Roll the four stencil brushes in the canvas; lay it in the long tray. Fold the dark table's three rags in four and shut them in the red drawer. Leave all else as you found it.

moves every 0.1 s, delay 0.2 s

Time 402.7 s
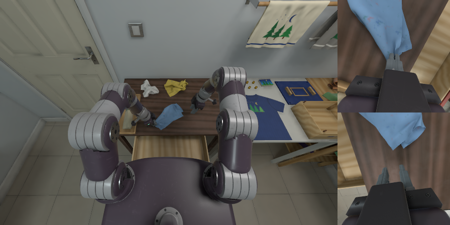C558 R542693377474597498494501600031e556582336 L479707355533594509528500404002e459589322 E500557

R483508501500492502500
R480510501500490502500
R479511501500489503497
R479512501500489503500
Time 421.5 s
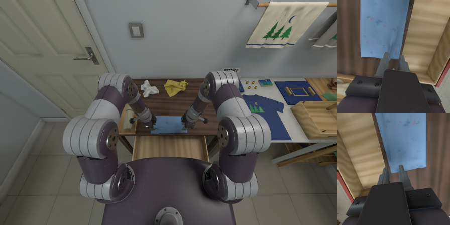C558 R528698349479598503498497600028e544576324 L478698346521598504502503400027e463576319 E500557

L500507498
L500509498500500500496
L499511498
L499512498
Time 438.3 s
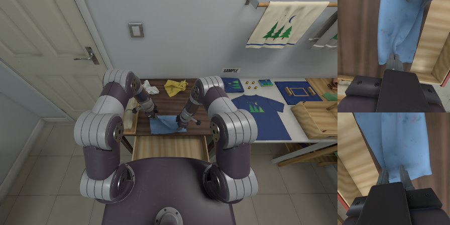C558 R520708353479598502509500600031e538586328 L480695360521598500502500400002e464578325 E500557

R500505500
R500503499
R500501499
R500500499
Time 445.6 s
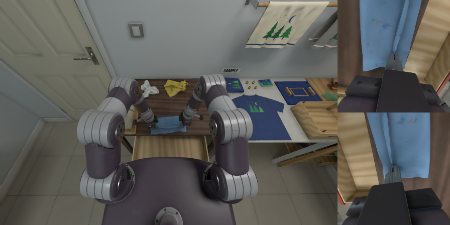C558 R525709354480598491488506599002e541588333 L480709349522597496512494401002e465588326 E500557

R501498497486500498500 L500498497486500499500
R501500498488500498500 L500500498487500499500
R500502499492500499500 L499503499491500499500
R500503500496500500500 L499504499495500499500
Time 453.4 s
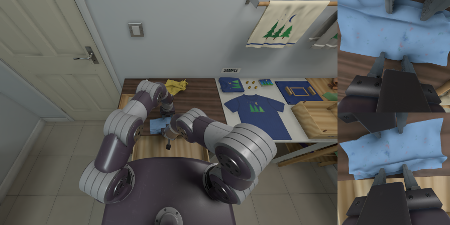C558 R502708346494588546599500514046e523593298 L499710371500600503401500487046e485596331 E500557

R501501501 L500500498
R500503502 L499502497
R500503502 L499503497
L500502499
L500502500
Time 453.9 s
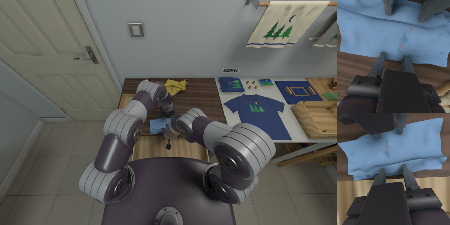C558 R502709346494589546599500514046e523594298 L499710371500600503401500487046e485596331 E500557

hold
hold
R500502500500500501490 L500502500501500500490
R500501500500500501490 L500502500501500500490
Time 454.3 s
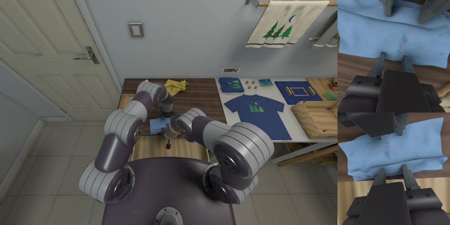C558 R502709347494589546599500514046e523594299 L499711371500600503401500487046e485597332 E500557

L500502499500500500490
R500501499500500500504 L500502499500500500504
hold
hold
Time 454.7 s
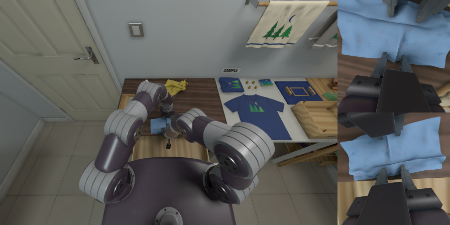C558 R502709347493588546599500514036e523594299 L499711371499600503401500487031e485597332 E500557

R500502499500500500490 L500502499500500499490
R500502499500500500490 L500502499500500499490
R500501499500500501504 L500502499500499500504
hold
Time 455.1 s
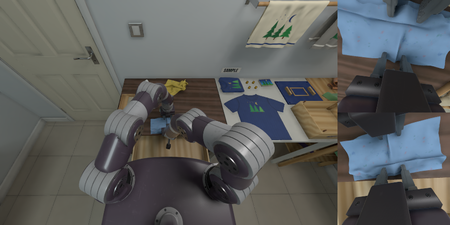C558 R502709347494588546599500514031e523594299 L499711371500600503401500487030e485597332 E500557

R500501499500500500490 L499503499500500500490
R500502499500500500490 L499502499501500500490
R500502499499500500494 L499502499501500500490
R500501499499500500504 L500502499500500500504
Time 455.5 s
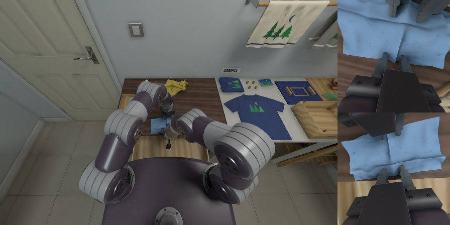C558 R502709347493588547599501514034e523594299 L499711371500600503401500486034e485597332 E500557

hold
hold
R501502499500500500491 L500503498500500499492
hold
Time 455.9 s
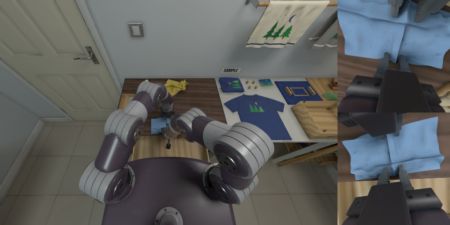C558 R502709347494588546599500514028e523594299 L499711371499600503401500487028e485597331 E500557

R500501499500500500503 L500502499500500500490
hold
R500502499 L500502499501500500509
hold
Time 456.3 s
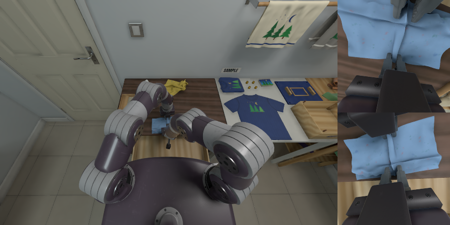C558 R502709347494588546599500514020e523594299 L499711371500600503401500487014e485597332 E500557

R500502499500500501491 L500502499500500500491
R500501499 L499503499500500500490
R501501499500500500503 L499502499500500500490
L500502498500500500504
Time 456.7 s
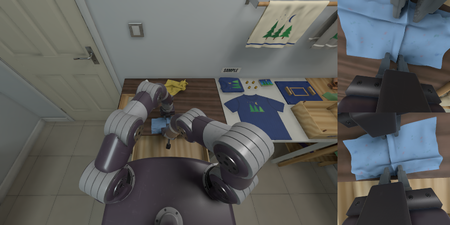C558 R502709347493588547599500514014e523595299 L499711372500600504401500487023e485597332 E500557

R500502499
L500503499
R500501499499500500491 L499503499500500500491
R500501499499500500491 L499502499500500500491
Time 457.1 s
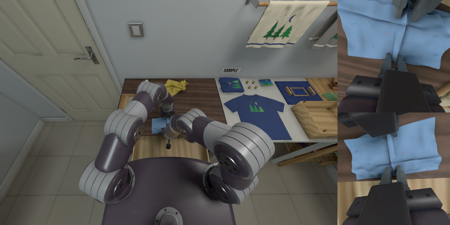C558 R502709347493588547599500514017e524595299 L499711371500600503401500487017e485597331 E500557

R500502499
R500502499500500500504
R500501499500500500497 L500503499500500500497
R501501499500500500494
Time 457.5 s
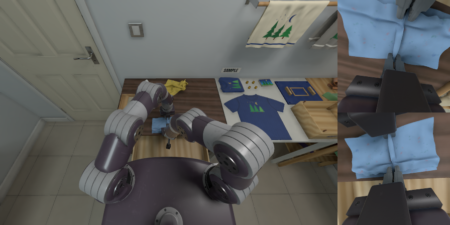C558 R502709347493588546599500514012e523594299 L499711371500600503401500487009e485597332 E500557

R501502499500500500494 L500502498
R500502499500500500504
R500502499500500500495
L500503499500500500490
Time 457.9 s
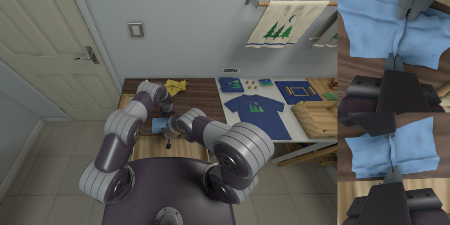C558 R502709347493588546599500514007e523594299 L499711371500600503401500487005e485597332 E500557

R501501499
L499503498
R500502499
R500502499
hold
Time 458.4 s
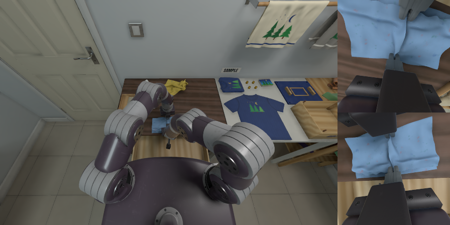C558 R502709347493588546599500514003e523594299 L499711372500600504401500487003e485597332 E500557

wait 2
R500500499 L499501498
R501498499 L499498498
R501493500 L499494498
R500487500e498487503 L499490498e500498500
R500482499 L499483499
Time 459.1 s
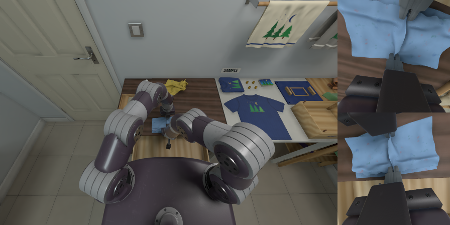C558 R502709347493588546599500514003e523594299 L499710371500600504401500487003e485596331 E500557

R499479499e497479504 L500478499e498491497
R500478499 L500477499
R500478499 L500478499
R500483499 L500482499
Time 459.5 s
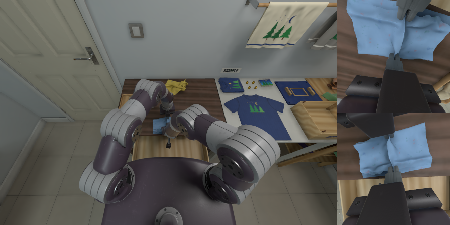C558 R502704347493588546599500514003e523588299 L499705371500600503401500487003e484593329 E500557

R500488499 L500487499
R500494500
hold
L500499499
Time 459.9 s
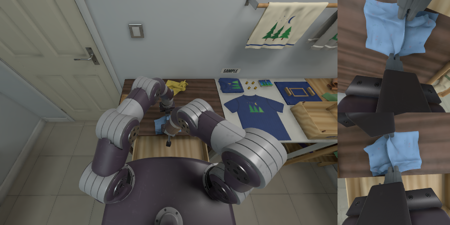C558 R502697347493588546599500514003e523582299 L499699371500600503401500487003e483587327 E500557

hold
L500499499
hold
R500499499
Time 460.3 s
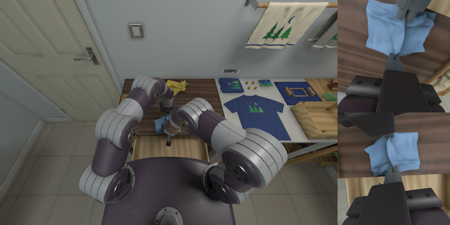C558 R502697347493588546599500514003e523581299 L499698371500600503401500487003e483587327 E500557

Re496497506 Le500501499
R500499499500501500500
hold
R500500499
hold
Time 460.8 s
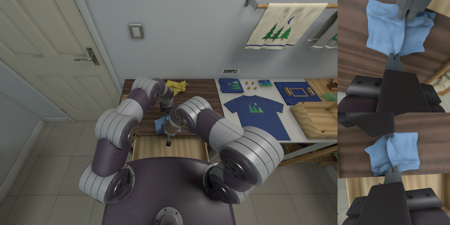C558 R502697347493588546599500514003e522581300 L499699371500600503401500487003e483588327 E500557

hold
R501493499500499500500 L500494499
R501487499 L499487499500499500500
R501479499500498500500 L499478499500498500500
R501473499500498500500 L499472498500497500500
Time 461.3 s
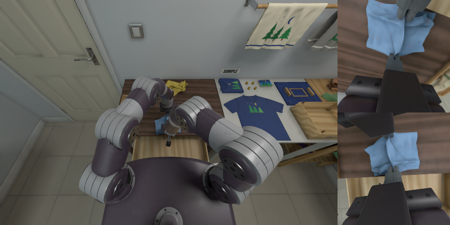C558 R503697347493588546599500514003e522581300 L499698371500600503401500487003e483587327 E500557

R501470499500497500500 L498469498500496500500
R501471498500495500500 L497471497500495500500
R500478497500493499500 L494478495500493500500
R499486496500491499500 L491485492500491500500
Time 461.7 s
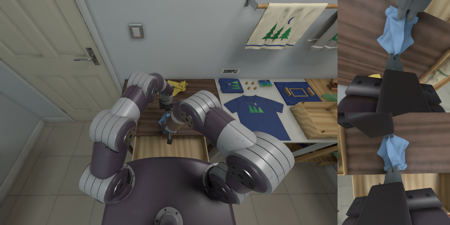C558 R503686347491588546599501517003e525571298 L499688371500600504401501483003e482579324 E500557

R497492495500489500500 L488491490499489500500
R497495494500487500500 L487495489499487500500
R497497493500487500500 L487497488500486500500
R497497493500486500500 L487498488500487500500
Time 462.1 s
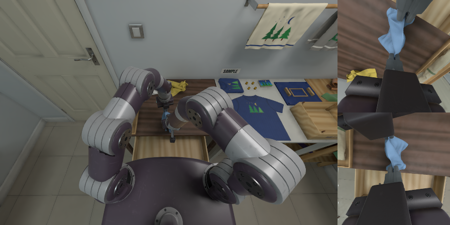C558 R502680345486588545596500530003e529566294 L495681368500600504404501471003e480572321 E500557

R497497493500486500500 L486497488500487500500
R497497493500487500500 L486497487500486500500
R497498493500487500500e509506488 L486497487500486501500
R497498493500486500500 L486498488499487501500
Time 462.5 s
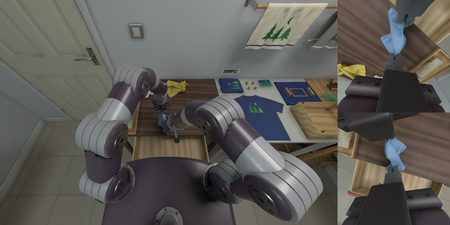C558 R501679343478588541588500548003e534568289 L490680363499600504412501453003e477569319 E500557

R497498493500486501500e476468549 L486498488499487500500e494493497
R497497492500486502500 L487497488499486500500
R495501495503484503500 L487498487500486500500
R496505499507481502500 L486502485500487500500
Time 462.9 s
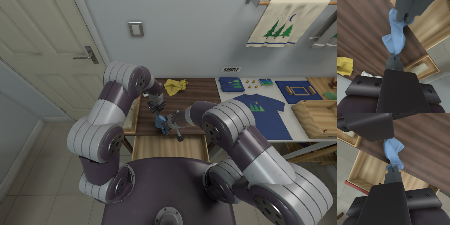C558 R500675341473589536579499561003e537565287 L485676359498600503421501438003e474563316 E500557

R496502503509481501500 L486501484500487500500
R496503501507481499500 L486503482500487500500
R493504495503484499500 L486504481500487501500
R490504491501486500500 L485504480500486501500
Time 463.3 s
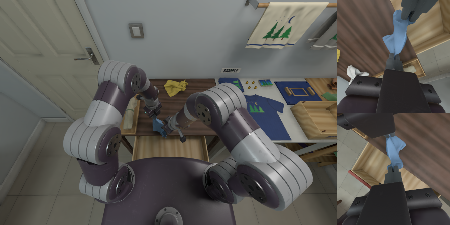C558 R498677336465590527567504574003e533562296 L479678353498600503435501424003e471562314 E500557

R490504490500487501500 L486504480500486500500
R491504491500486500500 L486504481500487500500
R491505491500486500500 L486504481499487500500
R491505491500486500500 L486504481499486500500
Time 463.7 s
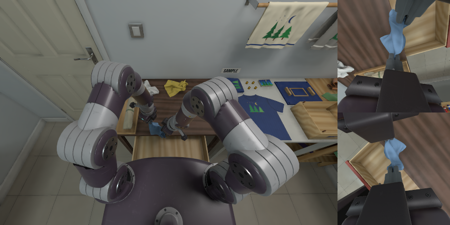C558 R494679334460589521547500588003e530563301 L473680344497600503453501411003e468561312 E500557

R491504491500487501500 L486504481500486500500
R491504491500487500500 L486504481500487500500
R491504491500487500500 L486504480500487500500
R491505491500487500500 L486506481500487501500
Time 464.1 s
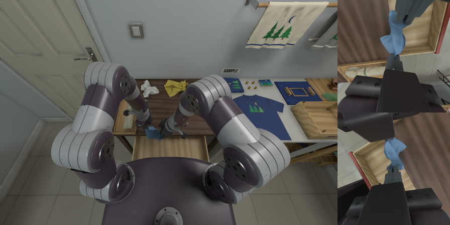C558 R490682330456589513528500596003e528564303 L467682337497600501472500404003e465560310 E500557

R492509492500488501500 L488509483500488501500
R494514494500489500500 L490514485499489500500
R496521496500491500500 L493521489500491500500
R497527497500493500500 L495527492500493500500
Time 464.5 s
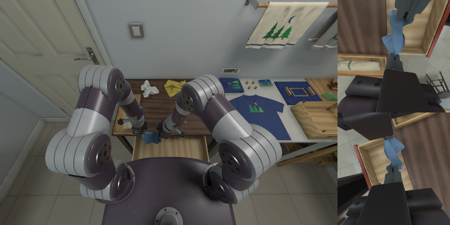C558 R487684327454589505510500599003e525567306 L462685329496600501490500401003e462561308 E500557

R498529498500495500500 L497529495500495500500
R498528499501496500500 L498527496501496500500
R499523499501497500500 L499522496501497500500
R500515498501498500500 L499515496501498500500
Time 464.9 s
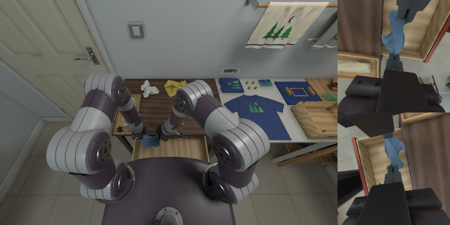C558 R485695326454589499499501600003e522577311 L459696325496600499501499400003e461570311 E500557

R501507499 L500507498
Re501503499 L501501499500499500500
Re502501498
Re489495521
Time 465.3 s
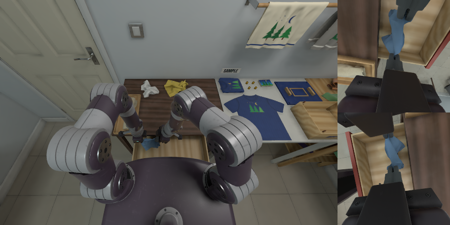C558 R485702325455589498496500600003e521584312 L459704324496600500503500400003e461577310 E500557

Re488495522
R500499499500499500500
Re487495523
Re488495522
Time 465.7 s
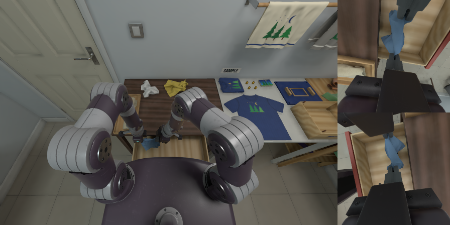C558 R485702326455589498496500600003e521584312 L459703324496600500504500400003e461577311 E500557

Re488495522
Re488495522
R500498499
R499498499
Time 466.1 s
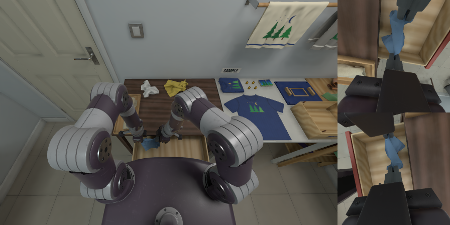C558 R485702326455589498496500600003e521584312 L459703324496600500504500400003e461577311 E500557

R499498499
hold
R500499499
Re487495522
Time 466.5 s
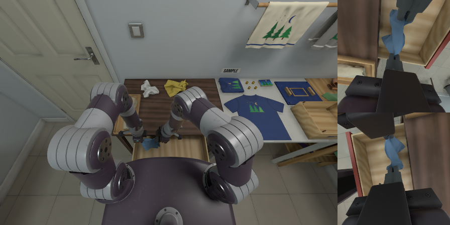C558 R484702326455589498496500600003e521583312 L459703324496600500504500400003e461577311 E500557

Re487495522
Re488495522
Re488495522
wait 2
R501502502 L500502503
R501505506 L500505507
R501510511 L500510511
R501514513 L500514512
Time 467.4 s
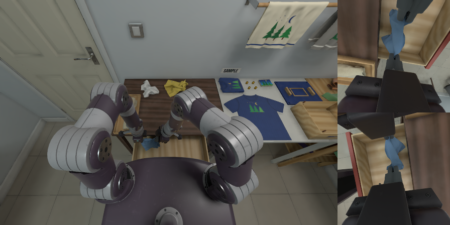C558 R484702326455589498496500600003e521584312 L459704325496600500504500400003e461578311 E500557

R501517510 L500517510
R500517505500500500500 L501517505
R500518496499500500500 L501518496499500500500
R501517488498500500500 L500517489498500500500
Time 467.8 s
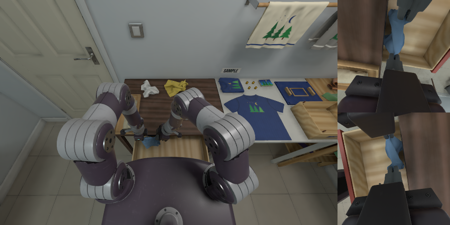C558 R484708330455589497495501600003e521590316 L459710329497600499504500400003e460583316 E500557

R501517482496500500500 L500517482497500500500
R500516479495500501500 L501516478496500500500
R501517476494500501500 L501517476494500501500
R501517476494500500500 L500517476493500500500
